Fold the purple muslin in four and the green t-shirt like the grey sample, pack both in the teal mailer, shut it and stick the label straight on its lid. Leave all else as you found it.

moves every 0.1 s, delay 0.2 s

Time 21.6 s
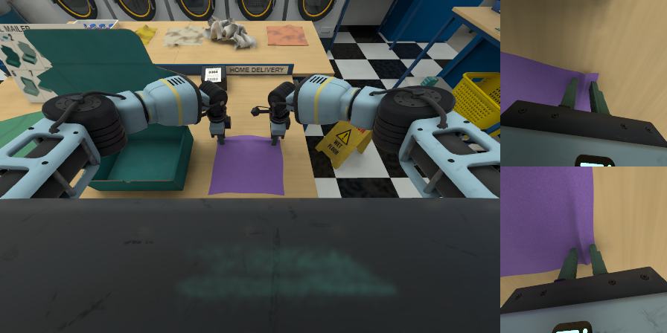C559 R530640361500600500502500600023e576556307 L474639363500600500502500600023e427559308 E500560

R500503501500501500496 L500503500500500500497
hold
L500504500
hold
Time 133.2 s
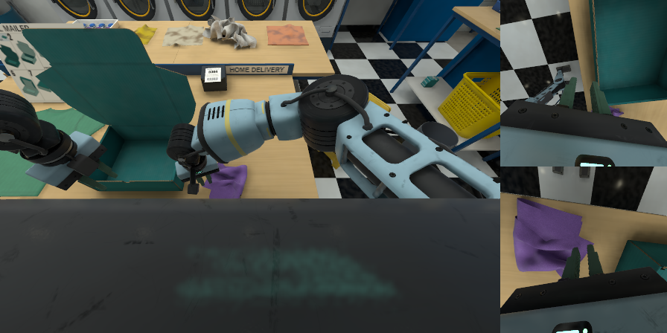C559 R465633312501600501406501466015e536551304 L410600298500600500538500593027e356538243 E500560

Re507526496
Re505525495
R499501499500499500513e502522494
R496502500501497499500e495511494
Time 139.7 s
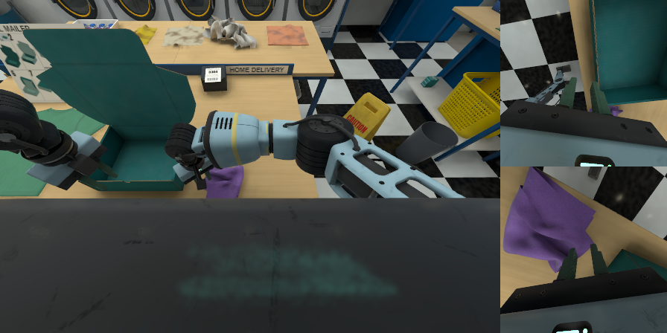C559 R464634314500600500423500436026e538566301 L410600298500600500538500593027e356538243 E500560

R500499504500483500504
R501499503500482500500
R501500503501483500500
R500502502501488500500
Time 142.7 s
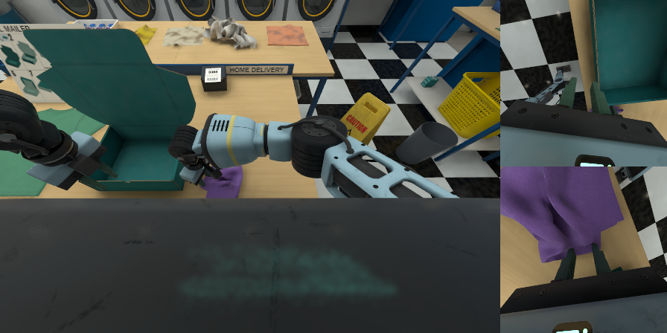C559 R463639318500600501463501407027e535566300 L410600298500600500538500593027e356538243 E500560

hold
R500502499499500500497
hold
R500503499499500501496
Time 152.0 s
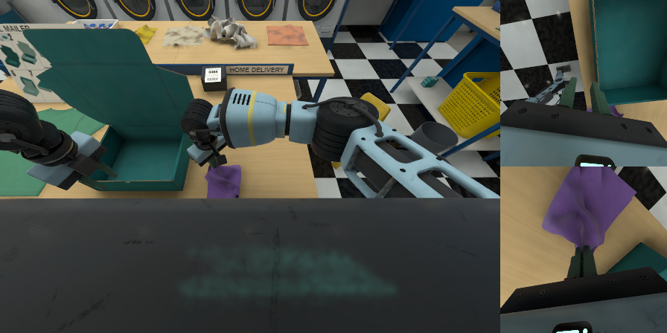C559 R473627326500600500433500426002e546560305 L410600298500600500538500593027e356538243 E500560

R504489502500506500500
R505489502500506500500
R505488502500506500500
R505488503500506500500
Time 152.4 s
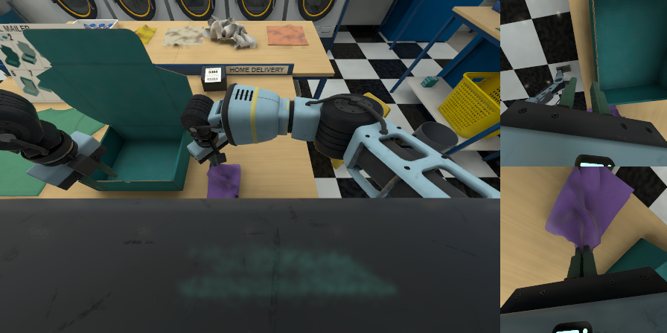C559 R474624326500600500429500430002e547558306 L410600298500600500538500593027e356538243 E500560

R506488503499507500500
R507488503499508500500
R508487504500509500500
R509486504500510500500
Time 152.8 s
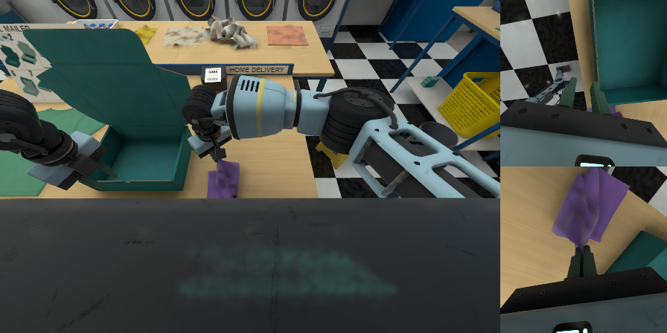C559 R477619328500600500422500437002e550556307 L410600298500600500538500593027e356538243 E500560

R511486504500511500500
R512487504500511500500
R513488505500512500500
R514490506499513499500
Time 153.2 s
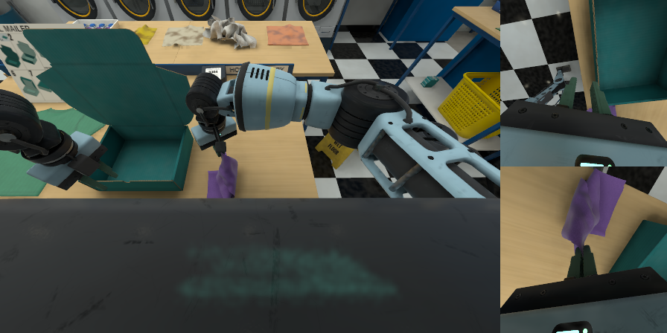C559 R481613329500600500414500450002e554553308 L410600298500600500538500593027e356538243 E500560

R516492506499513499500
R517494505500514500500
R519497506500516500500e518503501
R521500506500517500500
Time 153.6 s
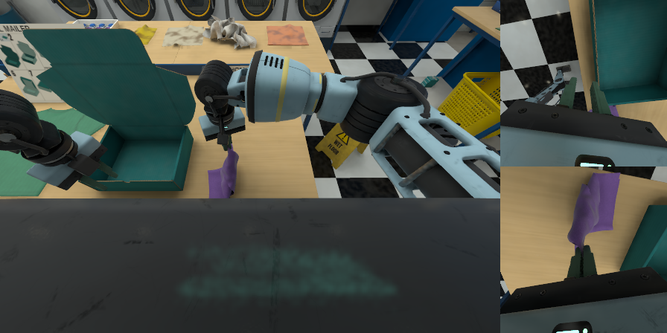C559 R487608331500600500406500467002e560551309 L410600298500600500538500593027e356538243 E500560

R524503507500517500500
R526504508500518500500
R528508507499519500500
R530510508500519500500
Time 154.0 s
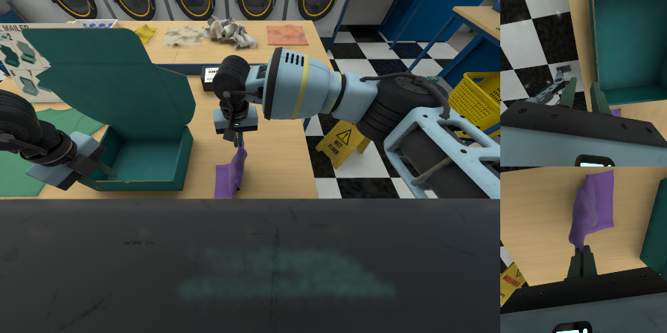C559 R498608334500600500400500494002e571552308 L410599298500600500538500593027e356538243 E500560

R530511508500518500500
R530511507500518500500
R529512506500518500500
R527512505500517500500
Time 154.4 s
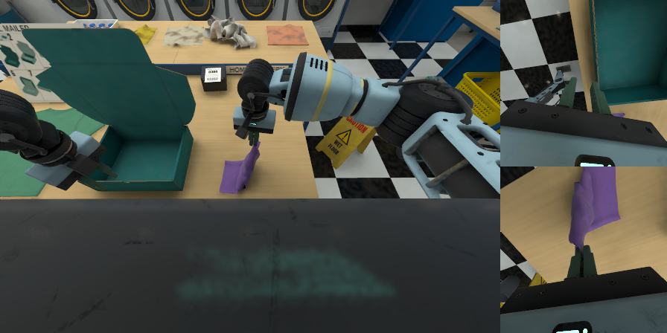C559 R511612337500600500403500523002e582555306 L410599298500600500538500593027e356538243 E500560

R524512504499517500500
R521512503500516500500
R519512503500514500500
R518512503500513500500
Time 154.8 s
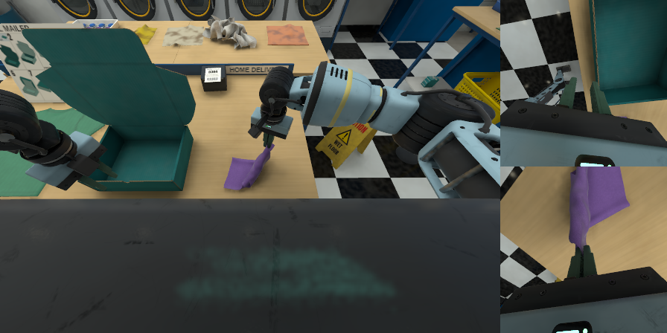C559 R521617338500600500410500544002e589557304 L410599298500600500538500593027e356538243 E500560

R517512503500512500500
R515512502500511500500
R513512502500511500500
R513512502500510500500
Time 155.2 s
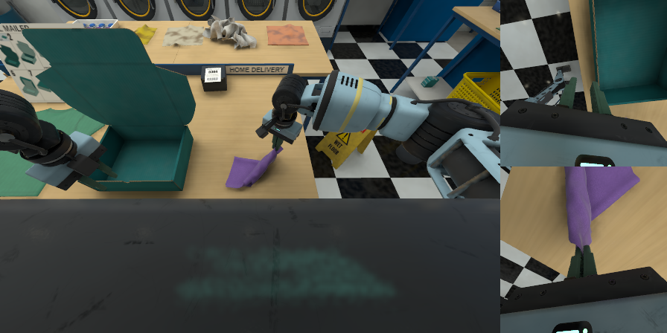C559 R529622340500600500421500562002e595559301 L410599298500600500538500593027e356538243 E500560

R512511501500509500500
R510510501500509500500
R509510501500508500500
R508510501500507500500
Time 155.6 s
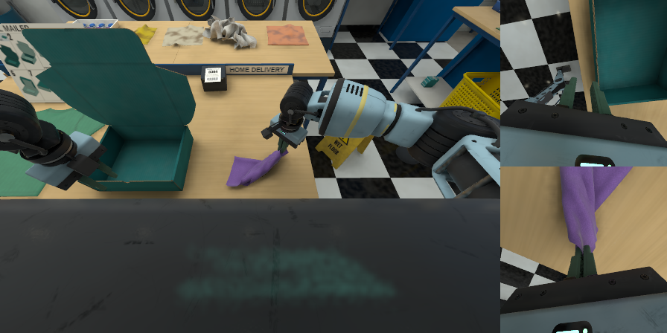C559 R535628340500600500433500574002e599562299 L410599298500600500538500593027e356538243 E500560

R507509501500507500500
R507508501500506500500
R506508500500506500500
R506507500500505500500
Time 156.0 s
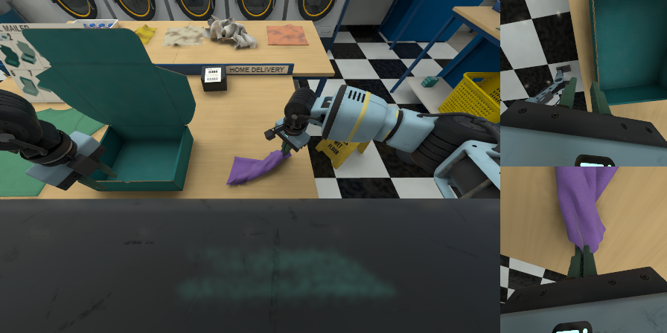C559 R538631340500600500440500580002e600564298 L410599298500600500538500593027e356538243 E500560

R503504500500503500500
hold
hold
R500500500
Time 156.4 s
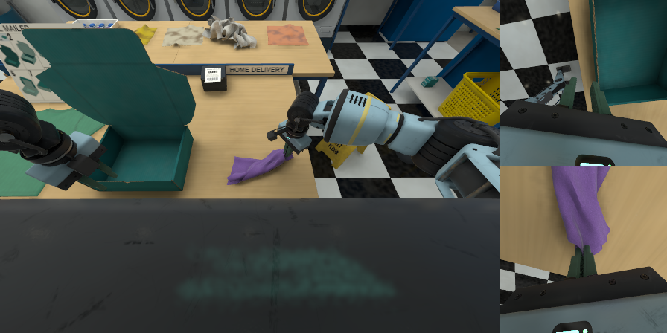C559 R540634340500600500446500584002e601565296 L410599298500600500538500593027e356538243 E500560

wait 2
L509500502500503500500
L519500503500506500500
L525500504499507500500e507485527
L527501505500508500500
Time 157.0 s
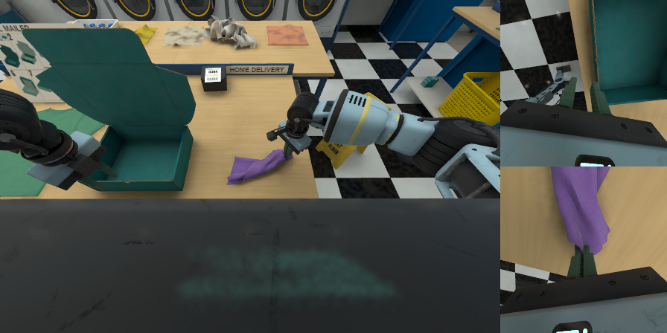C559 R540634340500600500446500584002e601565297 L411599298500600500539500592027e357537244 E500560

L530501505500509500500
L533502505500510500500
L536501507500512500500
L539502508500513499503
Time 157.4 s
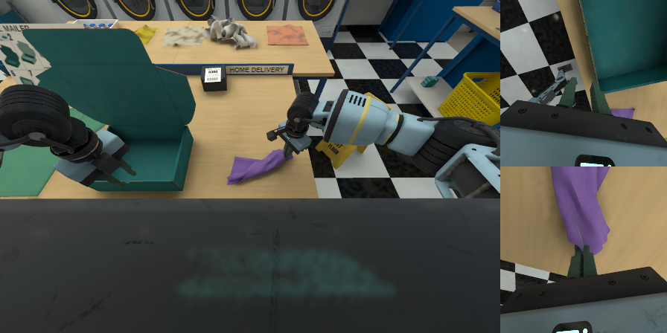C559 R540634341500600500446500584002e601565297 L423600300500600500550500587027e361531257 E500560

L542504508500515499500e529488543
L544504509500516500500e533488544
L544505510500517500500e536492542
L543506510500518499500e536497537
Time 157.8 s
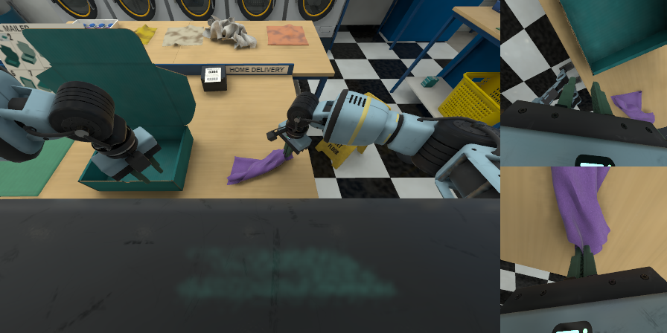C559 R540634341500600500446500584002e601565297 L439601303500600500566500575030e371526275 E500560

L539507510500519499500e535501532
L536508511500519499503e534503528
L531511511500518500500e530504523
L529513511501517500500e529506520
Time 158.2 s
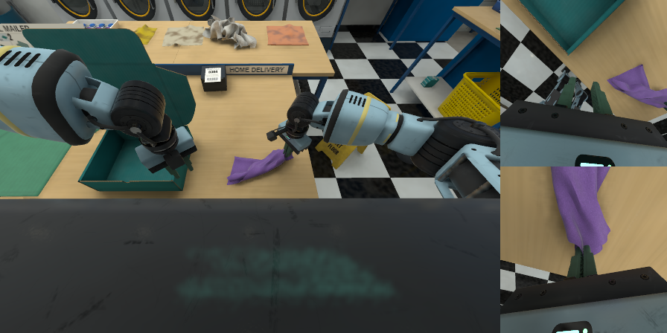C559 R540634340500600500446500584002e601565296 L458603307500600500584501555030e387524292 E500560

L526517510500516499500e526509517
L522520510500515499500
L519521509500514500500
L516521508500513500500
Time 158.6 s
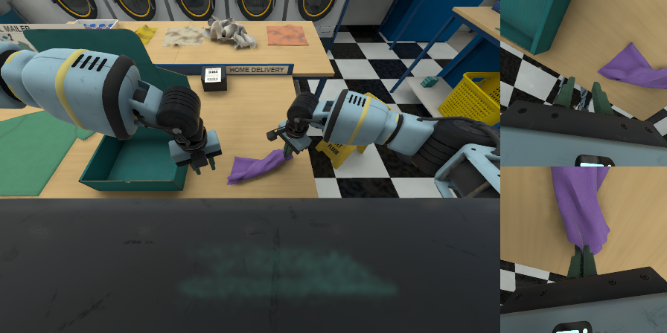C559 R540634341500600500446500584002e601566297 L472611312500600499596501528033e403528302 E500560

L513520507500512500500
L510518506501510500500
L508517506501509499500
L506515505500508499503
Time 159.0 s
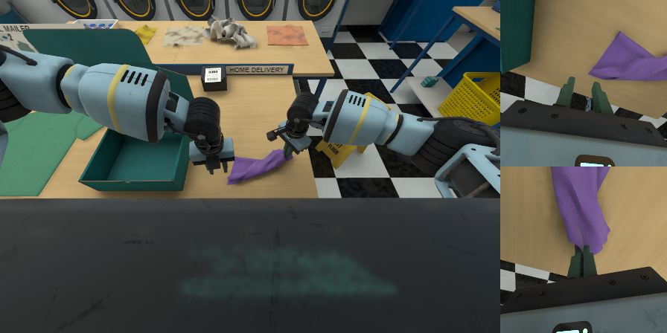C559 R540634341500600500446500584002e601565297 L479620315499600499600501510033e410534306 E500560

L504514505500507500500
L504512504500505500500
L503507502500503500500
hold
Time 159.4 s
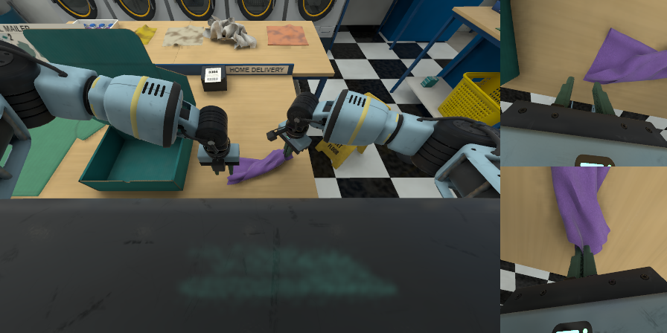C559 R540634341500600500446500584002e601565297 L481626318500600500600500498036e414538307 E500560

hold
L499500499
hold
hold
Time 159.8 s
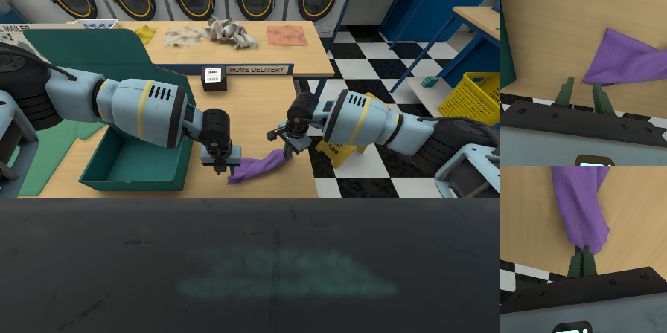C559 R540634341500600500446500584002e601565297 L482627318500600500600500496036e414539307 E500560

hold
L500500500500497500500
L501500500500495500500
L501500501500494500500
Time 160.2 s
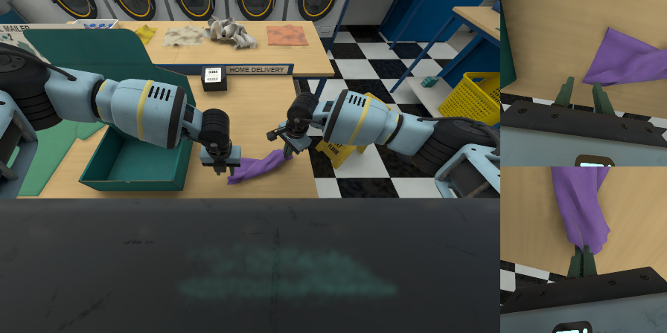C559 R540634341500600500446500584002e601565297 L482627318500600500600500497036e414539307 E500560

L501500500500493500500
L500500500500492500500
L500500500500492500500
L501500500500492500500
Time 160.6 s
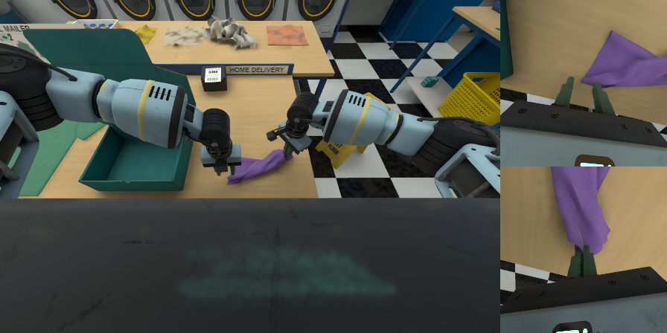C559 R540634341500600500446500584002e601565297 L482627318500600500600500507036e414539307 E500560

L501500500500491500500
L501500500500491500500
L501500500500490500500e502497501
L501500500501489500500
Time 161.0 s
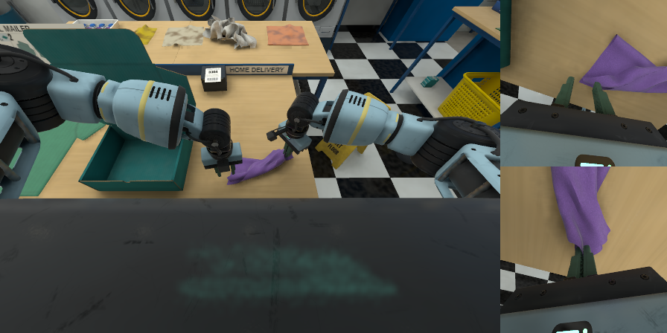C559 R540634341500600500446500584002e601565297 L482627318500600500598501520036e414540307 E500560

L501500500501489500500
L501501500500488500500
L501501500500487500500
L501501500500486500500
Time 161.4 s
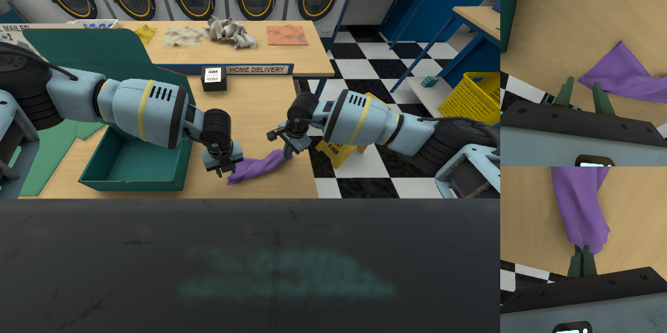C559 R540634341500600500446500584002e601565297 L483627318500600500593500536036e414539308 E500560

L501500500500486500500
L501501500500485500500
L501501501500484500500
L501501501500483500500
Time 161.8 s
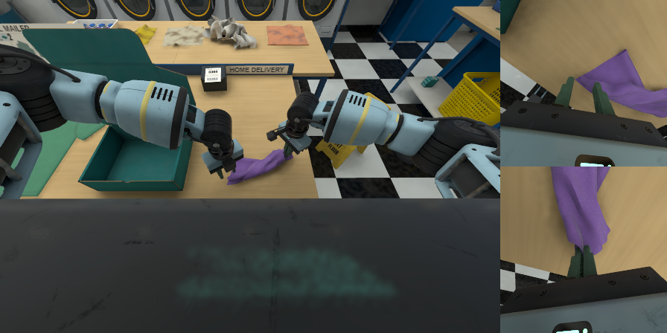C559 R540634341500600500446500584002e601565297 L483628318500600500582501557036e415540308 E500560

L501501500501483500503
L501501500501482500500
L501501500500481500500
L501501500500481500500e501500500
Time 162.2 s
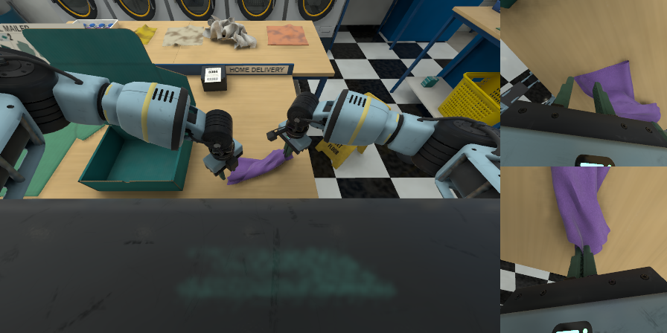C559 R540634341500600500446500584002e601565297 L483628318500600500564500577039e415541308 E500560

L501502500500483500500
L501501501500490500500
L500501500
hold
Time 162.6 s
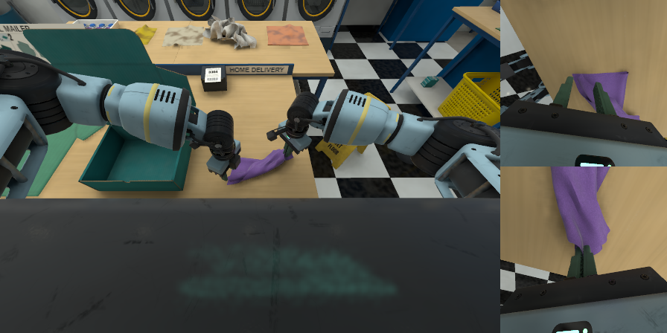C559 R540634341500600500446500584002e601565297 L484629318500600500546500589039e415542308 E500560

hold
L500501500500492500500
L501501500500483500500
L501502500500480500500
L501502500501481500500
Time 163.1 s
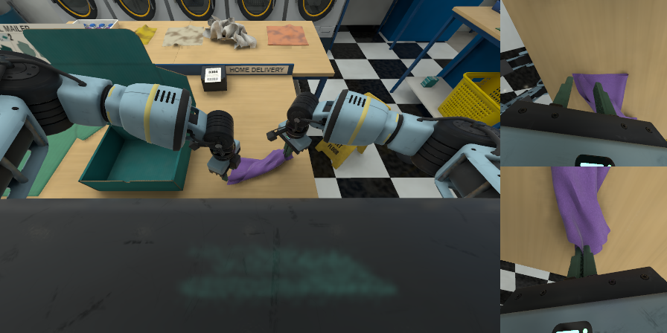C559 R540634341500600500446500584002e601565297 L484629318500600500540500592039e415542308 E500560

L501502500501482500500
L501502500500482500500e501500501
L501502500500482499500
L501502500500482500500
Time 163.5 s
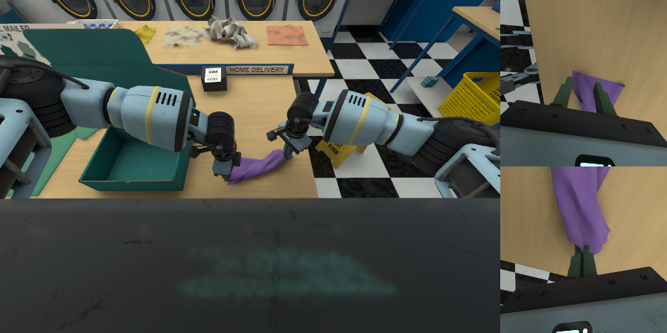C559 R540634341500600500446500584002e601565297 L484630318499600500512500599039e415544308 E500560

L500502501500483500500
L500503500500485500500
L500503500500491500500
L501502500
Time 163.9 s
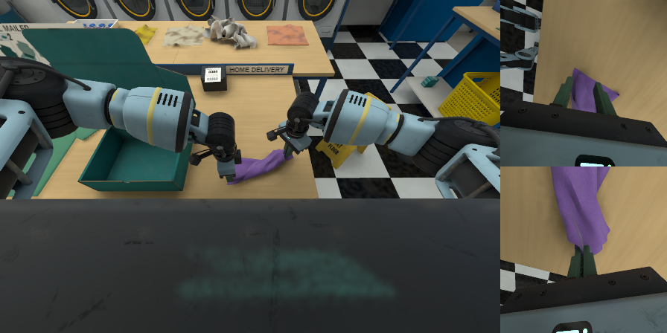C559 R540634340500600500446500584002e601565296 L484630318500600500486500599039e415544308 E500560

L501503500
L500504500
L500505500
L500505501
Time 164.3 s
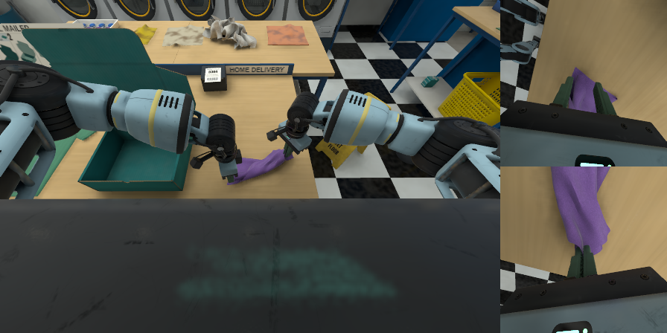C559 R540634340500600500446500584002e601565296 L485632318500600500478500597039e416545308 E500560

L500505500
L500504500
L500504500
L500504500
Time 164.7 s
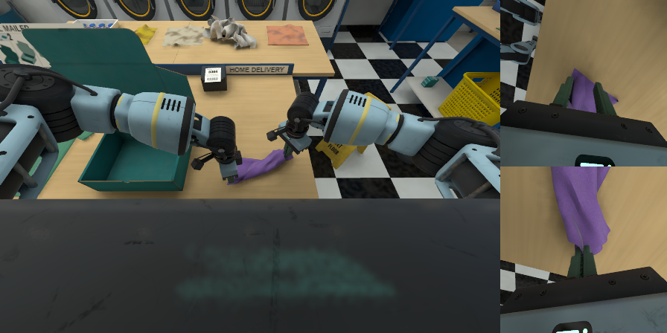C559 R540634340500600500446500584002e601565296 L485634318500600500478500597039e416547308 E500560

L500504500
L500504500
L500503500
L500503500
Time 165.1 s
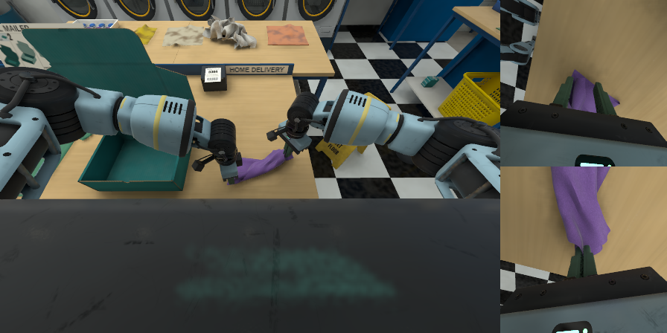C559 R540634340500600500446500584002e601565296 L485635318500600500478500597039e416548308 E500560

L500503500
L500503500
hold
L500501500
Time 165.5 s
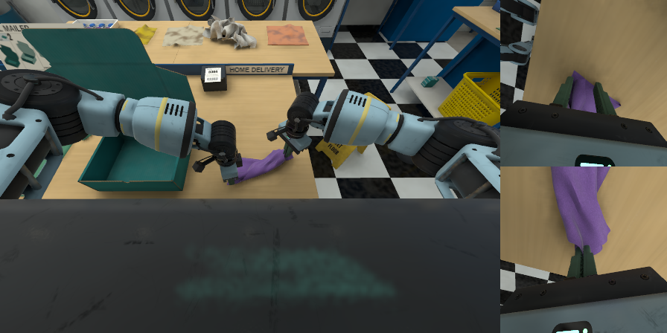C559 R540634340500600500446500584002e601565296 L485637318500600500478500597039e417549308 E500560

hold
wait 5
L500500500500500500496
hold
L500500500500500500495
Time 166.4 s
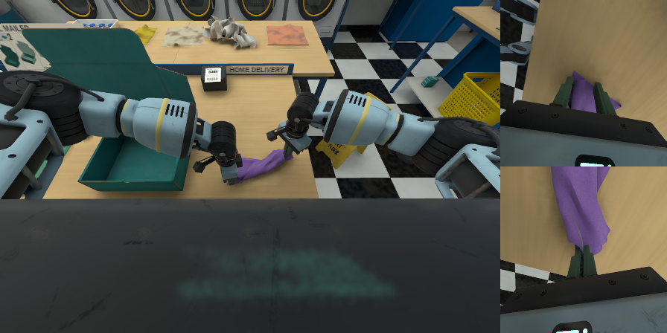C559 R540634340500600500446500584002e601565296 L485637318500600500478500597039e417549308 E500560

hold
L500500500500500500495
hold
L500500500500500500495
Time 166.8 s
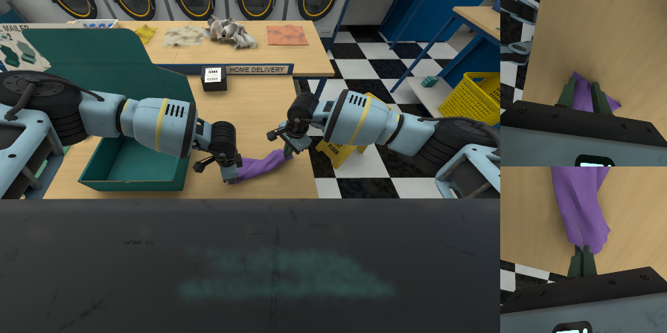C559 R540634340500600500446500584002e601565296 L485637318500600500478500597025e417549308 E500560

hold
L500500500500500500494
hold
L500500500500500500496
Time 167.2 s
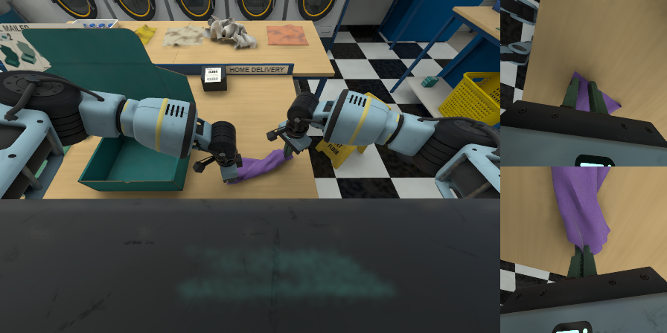C559 R540634340500600500446500584002e601565296 L485637318500600500478500597014e417549308 E500560

hold
L500500500500500500496
hold
L500500500500500500495
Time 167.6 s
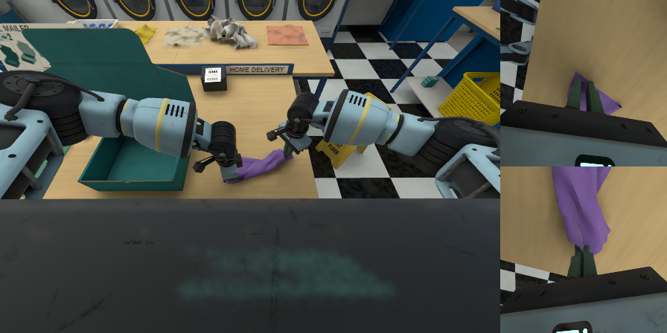C559 R540634340500600500446500584002e601565296 L485637318500600500478500597004e417549308 E500560

hold
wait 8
L499496502500501500500
L499491505
L498485508501502500500
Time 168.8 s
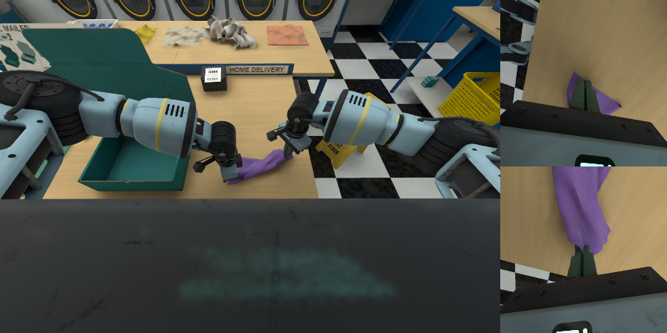C559 R540634340500600500446500584002e601565296 L485637318500600500478500598002e417549308 E500560

L498482510501503500500
L498481510500504500500
L498482510500504500500e498486500
L498485509500503500500
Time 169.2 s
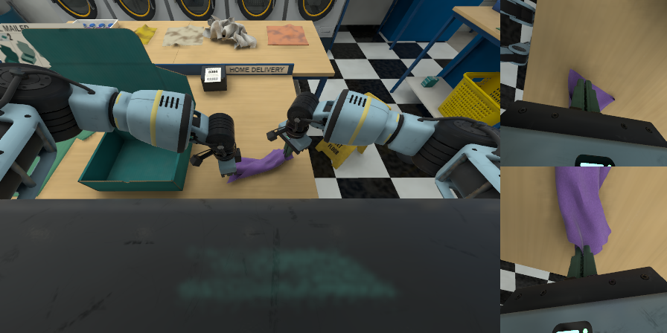C559 R540634340500600500446500584002e601565296 L484631321500600501481499598002e415546308 E500560

L498489506500502500500
L499494503
hold
hold
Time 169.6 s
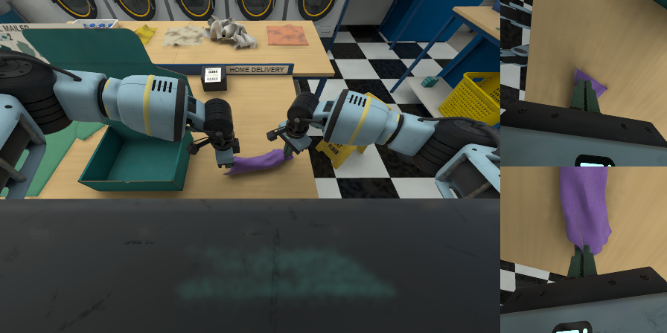C559 R540634340500600500446500584002e601565296 L483625325500600501486500599002e414541307 E500560

hold
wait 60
L500496506500501500500
L500492512
L501490516500502500500
